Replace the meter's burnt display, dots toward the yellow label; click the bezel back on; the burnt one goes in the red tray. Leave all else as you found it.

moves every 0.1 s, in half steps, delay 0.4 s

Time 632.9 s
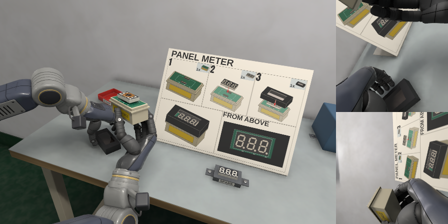C532 R486565355457426552575503566036t515522624i521572625m504572625r487572622l472568609e438566266 L464606379495599513419503441063t515492624i521414626m504415626r487416622l473416609e373578336

L502442495t500488500i500511500m500512500e505472532
L508424493493498498500t500495500i500503500m500501500r500505500l500503500e511462545
L513412489490496495500t502481496i500510498m500505499r500503500l500502500e522456552
L518406485487496494500t500499500i500503500m500501500l500501500e527454552
L522406484488498496500t501485496i500511498m500507499e533450552
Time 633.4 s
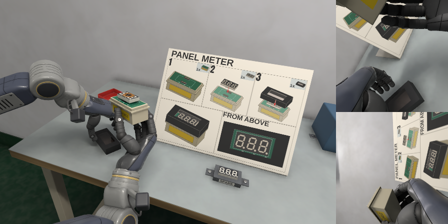C532 R486565355457426552575503566036t515522624i521572625m504572625r487572622l472568609e438566266 L464598379495599512419503441046t515484625i521422626m504423626r487423622l472423609e374574340

L523406481490498495500t499507501i500498500m500501500e538446548
L524408479490496495500i500497500e540446543
L527410474490496495500m500498501e544444540
L529412469490496495500
L533416461490496497500m500499500
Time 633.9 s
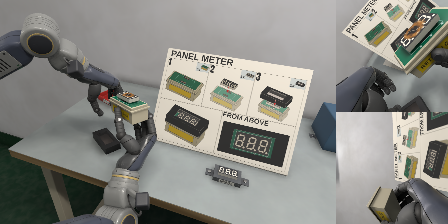C532 R486565355457426552575503566036t515522624i521572625m504572625r487572622l472568609e438566266 L468574376499600502421501439023t516470623i521433624m504430625r487428622l473425609e381561354

L537424453490496497500
L542444443490496497500
L543464441492496496500e547454513
L531490455495496498500e514462510
L514512474e499488503
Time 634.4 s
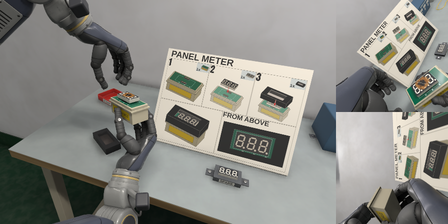C532 R486565355457426552575503566036t515522624i521572625m504572625r487572622l472568609e438566266 L478548366504600492423498436035t515478624i521428625m504428625r487428622l473425609e396545364

L504512488e496504499
L501504496
hold
hold
L501508496498500501500
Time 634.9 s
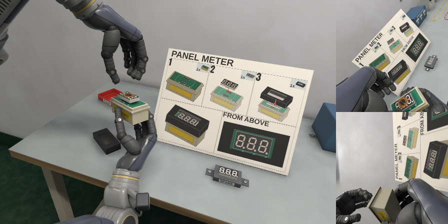C532 R486565355457426552575503566036t515522624i521572625m504572625r487572622l472568609e438566266 L485546357506599488425496434035t515478624i521428625m504428625r487428622l473425609e401539366

L501520496
L503530497498500501500
L502534495
L502528493
L502520493
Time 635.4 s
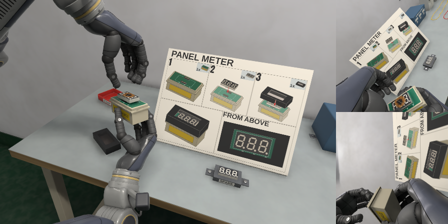C532 R486565355457426552575503566036t515522624i521572625m504572625r487572622l472568609e438566266 L485548357505599487425495434035t515478624i521428625m504428625r487428622l473425609e401540365

hold
hold
hold
Lt500496500i500504500m500505500r500505500l500505500
hold
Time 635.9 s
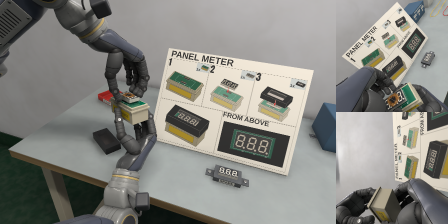C532 R486565355457426552575503566036t515522624i521572625m504572625r487572622l472568609e438566266 L486555356505599486425495434035t515478624i521428625m504428625r487428622l473425609e400545364

L499500498m500505500r500505500l500505500
Lt500497500i500504500m500505500r500505500l500505500
Lt500497500m500505500r500505500l500505500
Lt500497500i500504500m500505500r500505500l500505500
Lt500502500i500504500m500500499r500501500l500505500
Li500504500m500499499l500505500
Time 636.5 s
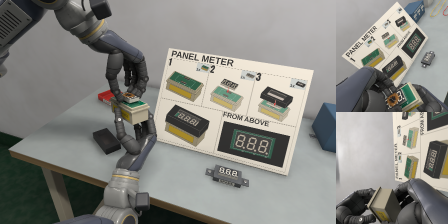C532 R486565355457426552575503566036t515522624i521572625m504572625r487572622l472568609e438566266 L486555356505599486425495434026t515474624i521433625m504434625r487434622l472432609e400545364

Lt501492498i500502499m500503499r500502499l500503500
Lt502475492i499510496m500508498r500504499
Lt504461484i499519493m501512496r501506498
Rr501493498 Lt505459480i499522491m501513495r501507498
Lt505460481
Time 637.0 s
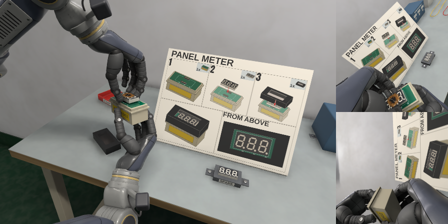C532 R486565355457426552575503566036t515521624i521572625m504572625r487572622l472568609e438566266 L486555356505599486425495434023t515475624i521437625m504436625r487436622l472439609e400545364

Li499523490m500514494
Lt505460481r501508497
L501498496500498500500
hold
hold
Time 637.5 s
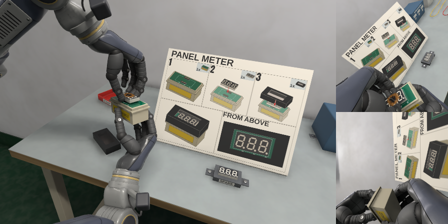C532 R486565355457426552575503566035t515522624i521572625m504572625r488572622l472568609e438566266 L486555356505599486425495434019t515471624i520437625m504437625r488437622l472440609e400545364

L499490498
L498482501
L496472506500498500500t504460480i500523491r500506498
L493466517501496502500
L487474547501492504500e487476507
L478490576503488503500e475484502
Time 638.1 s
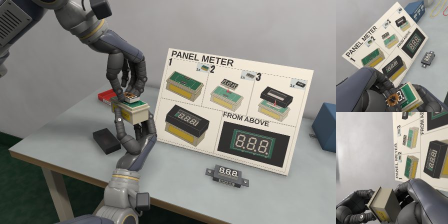C532 R486565355457426552575503566036t515521624i521572625m504572625r488572621l472568609e438566266 L486554356505599486425495434019t517471624i520437625m504438625r488440621l472440609e400544364

L472506590503486503500e468498499
L471518593504486505500t500460481i500524490
L472526590504486505500
L474530590504488505500
L472534590504488505500e482506496
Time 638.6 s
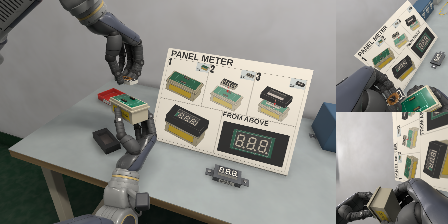C532 R486565355457426552575503566036t515521624i521572625m504572625r488572621l472568609e438566266 L482549370504599488430494428018t518471624i520436625m504438625r487440621l472440609e396540365

L473534588506486504500t501459479i495521491e484504497
L473536588506486504500e490506497
L473538588504486505500e499506498
L475540587504486505500e504504499
L477542584506486504500e508506499
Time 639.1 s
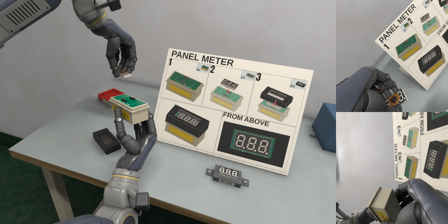C532 R486565355457426552575503566036t515521624i521572625m504572625r488572621l472568609e438566266 L473559398500600491441493419019t516472624i524438625m504438625r487438621l472440609e390542364

L477542584506488504500e513502502
L476544583503488503500e520502502
L476548583503486503500e527498503
L479554579506486504500
L481558572506488504500
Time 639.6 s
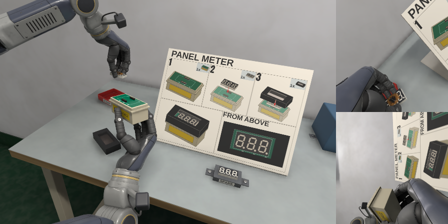C532 R486565355457426552575503566036t515521624i521572625m504572625r488572621l472568609e438566266 L466569421497600493451492413019t516471624i520437625m504438625r487438621l472440609e392543364

L483560559506488504500
L491550535505490502500
L498534513503494501500
L501516502t501460480i500523490m501514493r501505499
hold
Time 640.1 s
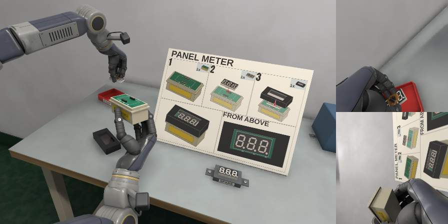C532 R486565355457426552575503566036t515521624i521572625m504572625r488572621l472568609e438566266 L459587445493600495464493407019t516471624i520437625m504438625r487438621l472440609e401543365

hold
L501496497502500499500
hold
L501500496
L501510496
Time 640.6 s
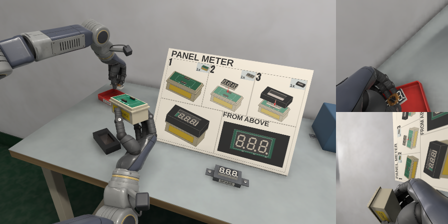C532 R486565355457426552575503566036t515521624i521572625m504572625r488572621l472568609e438566266 L459592447492600496466493406019t515471624i522437625m504437625r487438622l472440609e403544364

L501522496
L501536497501500502500
L501546497
L503542497502500499500
L501532497t500469488i499517494m501511496
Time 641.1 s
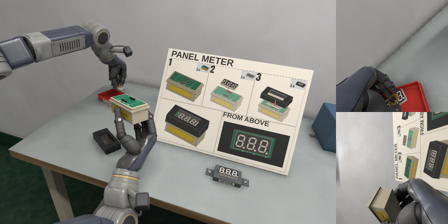C532 R486565355457426552575503566036t515521624i521572625m504572625r488572621l472568609e438566266 L459595447492600496466494406019t515471624i522437625m504437625r487438622l472440609e403546364

L499524496t499489497i499506498m500504498r500502500
L499520496t500501500i500499500m500499500r500499500l500499500
Lt500501500i500498500m500498500r500498500l500497500
L501500496t500502499i500497500m500497500r500496500l500496500
Lt500503499i500496500m500496500r500495500l500495500
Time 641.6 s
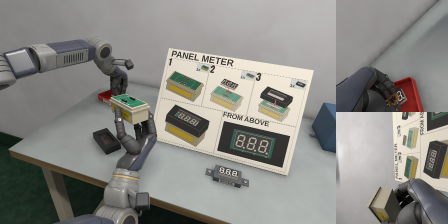C532 R486565355457426552575503566036t515521624i521572625m504572625r488572621l472568609e438566266 L459605447492600497466494406019t515472624i522437625m504437625r487438622l472440609e405550362

Lt500507500i500492500m500493500r500492499l500490500
Lt500505500i500495500l500490500
Lt500502501
hold
L499494498
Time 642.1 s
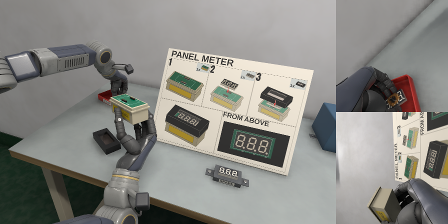C532 R486565355457426552575503566036t515521624i521572625m504572625r488572621l472568609e438566266 L459607447492600497466494406028t515476623i522433625m504433625r487433622l472434609e405551362

L499480498t500499500
L501466496e496480508
L499458496i499500500
L499460496
Rt501543482m500486495r501494499 L499474496
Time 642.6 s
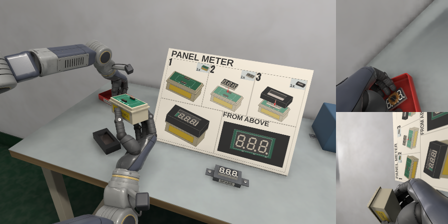C532 R486565355457426552575503566036t515521624i521572625m504572625r488572621l472568609e438566266 L459606447492600497466494406035t515479624i522428625m504428625r487427621l472426609e405550362

hold
hold
L501498496
hold
Lt500503501i500495502m500504498r500501500
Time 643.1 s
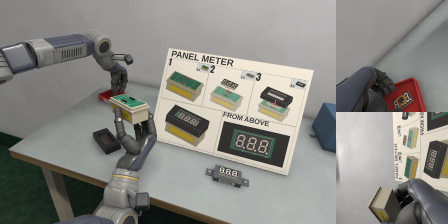C532 R486565355457426552575503566036t514522624i521572625m504572625r488572622l472568609e438566266 L459598447492600497466494406035t515478624i521428625m504428625r487427621l472426609e403547364

Lt499514502i498484502m501517487r501512495l501505499
Lt500525501i496473500m502526469r502526478l504522490
Lt500528498i495473497m502523460r502529458l507536469
Lt501520496m501510469r500518456l505527458
Rt504542482r500493498 Lt500510497m501503484r500506473l502511464
Lm500502493r500501486l500500481
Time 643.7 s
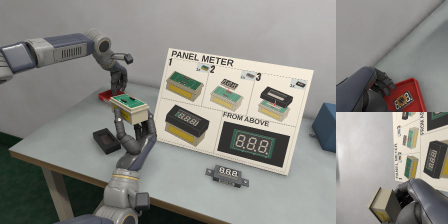C532 R486565355457426552575503566036t514522624i521572625m503572625r488573622l472568609e438566266 L459598447492600497466494406048t514492626i519412627m505446610r489441614l474434607e403547364

Lm500500495r501500494
Li500499500m500499496
Ll501500499
hold
hold
